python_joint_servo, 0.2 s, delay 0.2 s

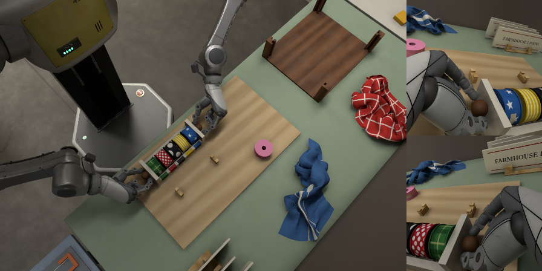R joints 9 53 -41 132 29 -39 83, 495 -125 58, -4 76 -65, 100 2 -4, 16, tips 15 27 134, 17 72 135, 7 47 70, -11 45 62. L joints 29 68 -74 124 -18 -23 140, 493 122 56, 2 -77 -64, -100 -2 -1, 17, tips 15 -28 134, 16 -74 136, 7 -47 72, -11 -45 64. Torso joints 761. Base. Camera 798 -164 1093, -25 24 -94, 69 72 0
right.servo_j([0.161, 0.927, -0.720, 2.295, 0.505, -0.685, 1.453])
right.gripper.move(0.016)
right.move_thumb(0.015, 0.027, 0.134)
right.move_index(0.017, 0.072, 0.135)
right.move_middle(0.007, 0.047, 0.070)
right.move_ring(-0.011, 0.045, 0.062)
left.servo_j([0.509, 1.179, -1.286, 2.169, -0.312, -0.410, 2.436])
left.gripper.move(0.017)
left.move_thumb(0.015, -0.028, 0.134)
left.move_index(0.016, -0.074, 0.136)
left.move_middle(0.007, -0.047, 0.072)
left.move_ring(-0.011, -0.045, 0.064)
torso.move(0.761)
base.move(0.000, 0.000, 0.000)

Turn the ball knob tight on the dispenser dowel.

right.servo_j([-0.025, 0.791, -0.648, 2.241, 0.208, -0.444, 1.293])
right.move_thumb(0.015, 0.028, 0.134)
right.move_index(0.016, 0.073, 0.135)
right.move_middle(0.006, 0.047, 0.076)
right.move_ring(-0.011, 0.043, 0.071)
left.servo_j([0.884, 1.244, -1.605, 2.207, 0.180, -0.369, 2.396])
left.move_middle(0.007, -0.047, 0.075)
left.move_ring(-0.011, -0.044, 0.070)
